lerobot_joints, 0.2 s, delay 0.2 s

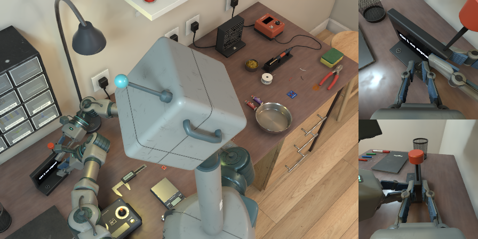R joints 77 26 -74 41 -35 67 -93, 686 -109 84, 11 93 -34, 99 -11 1, 16. L joints 85 -18 -96 45 -142 88 103, 653 -84 43, 59 40 -70, 55 -83 0, 17. Torso joints 256. Base. Camera -76 373 1371, 28 -53 -80, -88 -48 1
{"right_j1.pos": 76.6, "right_j2.pos": 26.1, "right_j3.pos": -74.5, "right_j4.pos": 41.4, "right_j5.pos": -34.8, "right_j6.pos": 67.2, "right_j7.pos": -93.4, "right_grip.pos": 16, "left_j1.pos": 84.5, "left_j2.pos": -17.6, "left_j3.pos": -96.2, "left_j4.pos": 45.2, "left_j5.pos": -142.3, "left_j6.pos": 88.3, "left_j7.pos": 102.7, "left_grip.pos": 18, "t1.pos": 255.7, "forward.pos": 0.0, "left.pos": 0.0, "turn_left.pos": 0.0}

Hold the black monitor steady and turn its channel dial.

{"right_j1.pos": 76.7, "right_j2.pos": 26.2, "right_j3.pos": -74.7, "right_j4.pos": 41.5, "right_j5.pos": -35.1, "right_j6.pos": 67.2, "right_j7.pos": -93.3, "right_grip.pos": 10, "left_j1.pos": 85.8, "left_j2.pos": -7.5, "left_j3.pos": -97.6, "left_j4.pos": 63.1, "left_j5.pos": -143.7, "left_j6.pos": 83.2, "left_j7.pos": 98.7, "left_grip.pos": 12, "t1.pos": 255.7, "forward.pos": 0.0, "left.pos": 0.1, "turn_left.pos": 0.0}
